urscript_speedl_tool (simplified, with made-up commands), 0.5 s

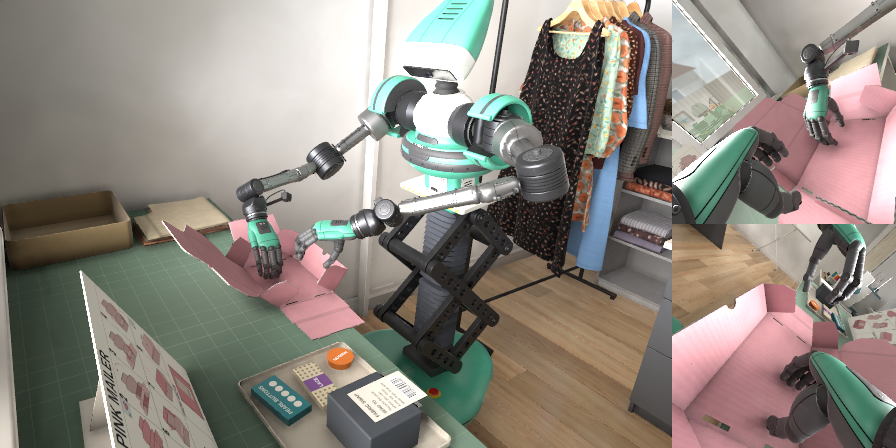R -160 663 1238, -1 100 0, 49 0 -87, 51, tips 14 13 124, 21 80 125, 4 79 125, -13 80 122, -27 82 109. L -35 559 1105, -39 92 7, 91 39 -12, 50, tips 15 -14 125, 21 -79 125, 4 -79 125, -13 -80 122, -27 -82 109. Base. Camera 1440, 1 39 92, 100 -3 0

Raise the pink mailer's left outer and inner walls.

right: speedl(in_tool([0.000, 0.000, 0.000, 0.00, 0.00, 0.00]), a=5)
right: rq_move(159)
right: set_thumb([0.001, 0.004, 0.000])
right: set_index([0.002, -0.003, 0.001])
right: set_middle([0.001, 0.003, -0.001])
right: set_ring([0.000, 0.000, 0.000])
right: set_little([0.000, 0.000, 0.000])
left: speedl(in_tool([-0.051, 0.065, -0.056, 0.27, 0.23, 0.48]), a=5)
left: rq_move(121)
left: set_thumb([0.000, 0.000, 0.000])
left: set_index([0.000, 0.000, 0.000])
left: set_middle([0.000, 0.000, 0.000])
left: set_ring([0.000, 0.000, 0.000])
left: set_little([0.000, 0.000, 0.000])
set_base([0.000, 0.000, 0.000])
